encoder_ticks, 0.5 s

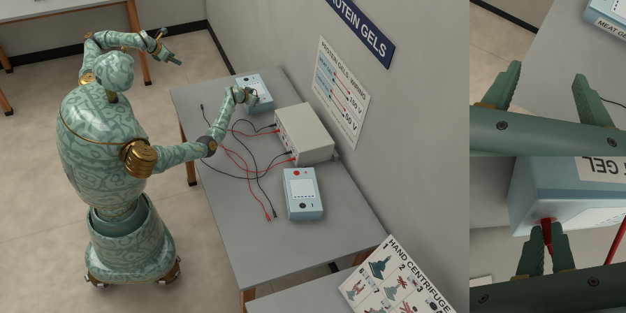R joints 75 -4 -44 54 35 -66 44, 781 6 85, 75 22 -63, -27 96 1, 10. L joints 103 74 -69 133 97 -100 -90, 521 305 235, 67 1 -74, 1 -100 0, 60. Torso joints 205. Base. Camera -130 -1267 1495, 34 55 -76, 84 -54 -1
2905,2006,1546,2660,2444,1297,2551,10,3218,2885,1265,3564,3155,912,1022,60,205,0,0,2048

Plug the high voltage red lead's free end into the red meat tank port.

2909,2004,1553,2661,2458,1274,2550,0,3221,2885,1266,3564,3158,910,1023,60,205,0,0,2048
